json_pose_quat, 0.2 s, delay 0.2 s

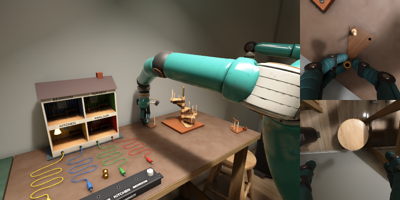R 498 -453 957, 0 0 -100, 0 100 0, 126, tips 0 -75 146, 12 74 147, -12 74 147. L 677 212 799, 1 0 -100, -67 74 0, 8, tips 0 11 145, 12 -13 146, -12 -15 146. Base. Camera -67 642 1183, 81 -51 -29, -54 -84 -2
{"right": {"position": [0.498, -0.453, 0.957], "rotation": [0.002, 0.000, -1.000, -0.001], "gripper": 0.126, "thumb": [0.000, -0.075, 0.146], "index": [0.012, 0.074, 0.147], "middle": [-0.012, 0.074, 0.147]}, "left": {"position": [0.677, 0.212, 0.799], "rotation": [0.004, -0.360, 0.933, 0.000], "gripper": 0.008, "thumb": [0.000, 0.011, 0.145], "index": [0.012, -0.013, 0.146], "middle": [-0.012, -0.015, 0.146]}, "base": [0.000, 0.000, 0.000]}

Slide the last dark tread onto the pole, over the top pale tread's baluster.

{"left": {"position": [0.667, 0.197, 0.857], "rotation": [0.003, -0.281, 0.960, -0.003], "gripper": 0.000, "thumb": [0.000, 0.003, 0.142], "index": [0.012, -0.007, 0.144], "middle": [-0.012, -0.009, 0.145]}}
